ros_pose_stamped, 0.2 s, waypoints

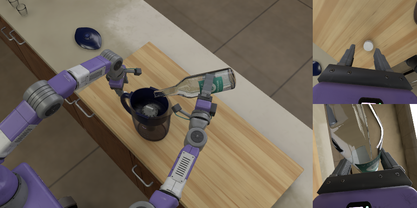R 795 -134 1267, 84 54 0, 1 -2 100, 79. L 639 183 1053, 14 0 -99, -80 -59 -11, 55. Camera 233 -496 2277, 32 37 -87, 73 -68 -2
right_pose: {position: {x: 0.7952, y: -0.1336, z: 1.2670}, orientation: {x: 0.347, y: 0.614, z: 0.625, w: 0.334}}
right_gripper: {position: 0.0785}
left_pose: {position: {x: 0.6392, y: 0.1833, z: 1.0525}, orientation: {x: -0.889, y: 0.453, z: -0.060, w: 0.032}}
left_gripper: {position: 0.0550}

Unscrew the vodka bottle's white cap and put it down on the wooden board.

right_pose: {position: {x: 0.7944, y: -0.1327, z: 1.2707}, orientation: {x: 0.346, y: 0.613, z: 0.627, w: 0.335}}
right_gripper: {position: 0.0685}
left_pose: {position: {x: 0.6413, y: 0.1909, z: 1.0681}, orientation: {x: -0.882, y: 0.449, z: -0.126, w: 0.066}}
